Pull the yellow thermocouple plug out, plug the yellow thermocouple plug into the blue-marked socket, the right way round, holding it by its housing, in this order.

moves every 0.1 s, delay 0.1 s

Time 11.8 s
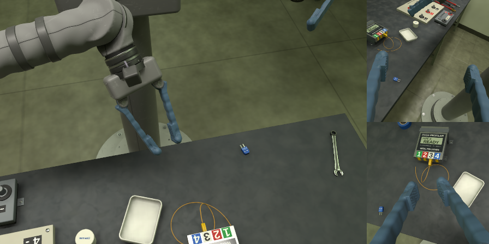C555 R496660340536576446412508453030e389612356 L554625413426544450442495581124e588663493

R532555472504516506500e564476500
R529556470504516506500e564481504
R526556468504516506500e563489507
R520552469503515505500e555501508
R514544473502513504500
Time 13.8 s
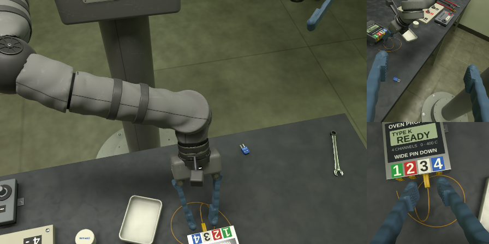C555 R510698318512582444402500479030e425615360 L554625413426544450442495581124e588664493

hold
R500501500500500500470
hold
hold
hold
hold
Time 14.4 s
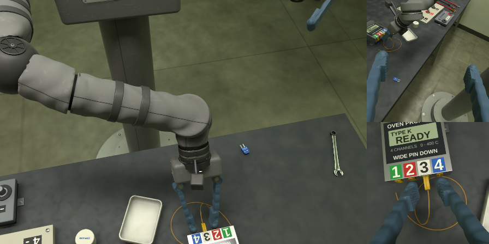C555 R510698318512582444402500479012e425615360 L554625413426544450442495581124e588664493

hold
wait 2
R499500503
R498500507
R497500511
R496500516
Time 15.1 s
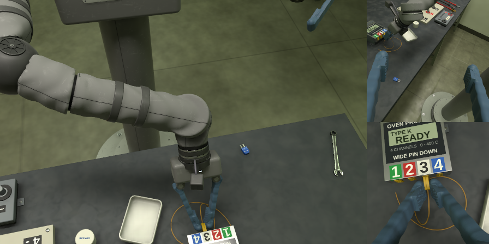C555 R510698318512582444402500479006e425615360 L554625413426544450442495581124e588664493

R495500516
R494500511
R491500505
R488500501
R486500497
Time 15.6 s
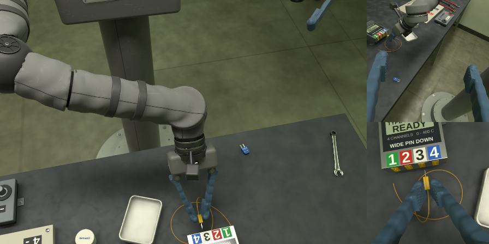C555 R507698323512582444402500479006e422613359 L554625413426544450442495581124e588664493

R487500494
R491500492
R496500493
R499500495
hold
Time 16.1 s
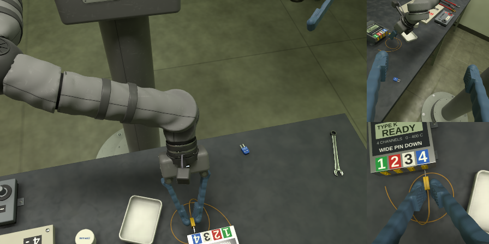C555 R504698320512582444402500479006e419613358 L554625413426544450442495581124e588664493

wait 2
R500500499
R501500497
R501500495
R502500494
R502500492
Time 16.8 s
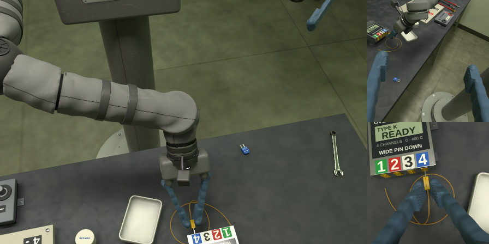C555 R504698319512582444402500479006e419614358 L554625413426544450442495581124e588664493

R502500490
R503500488
R503500487
hold
hold
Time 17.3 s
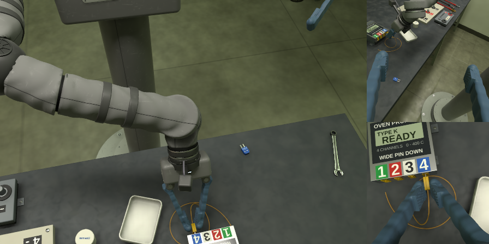C555 R505698316512583445402500479006e420614358 L554625413426544450442495581124e588664493

R500500497
R500500500
hold
R500500501
hold
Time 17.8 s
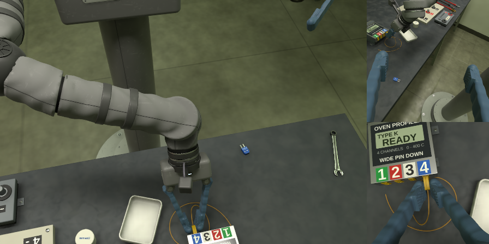C555 R505698316512583445402500479006e420614358 L554625413426544450442495581124e588664493

hold
hold
hold
R500500501500500500524
hold
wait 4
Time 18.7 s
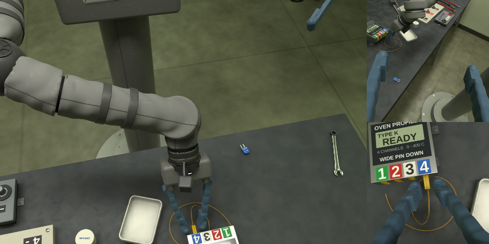C555 R505698317512582445402500479030e420614358 L554625413426544450442495581124e588664493

R499498501
R498491506
R497481513
R495467524
R493455533
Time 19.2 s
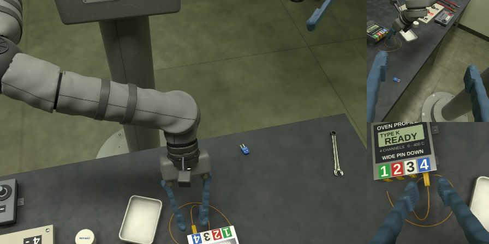C555 R504694320512582444402500479030e418611358 L554625413426544450442495581124e588664493

R491446539
R491446540
R493460530
R496477517
R498491507
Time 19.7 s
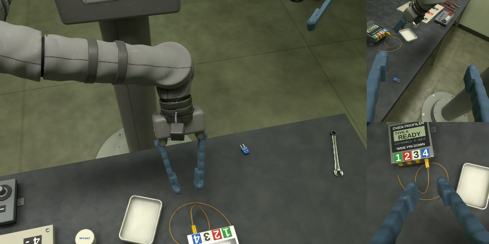C555 R502677333512582444402500479030e415597358 L554625413425544450442495581124e588664493

hold
hold
hold
hold
hold
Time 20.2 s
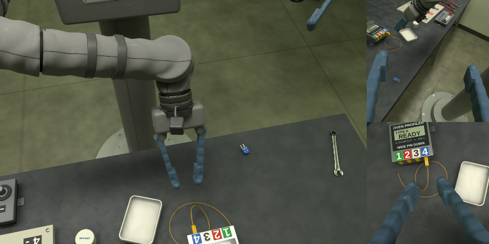C555 R501676333512582444402500479030e415596358 L554625413426544450442495581124e588664493

hold
hold
hold
hold
hold
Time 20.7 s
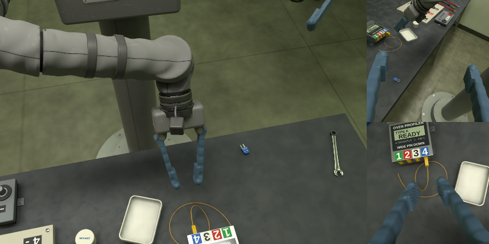C555 R501676333512582444402500479030e415596358 L554625413426544450442495581124e588664493

done
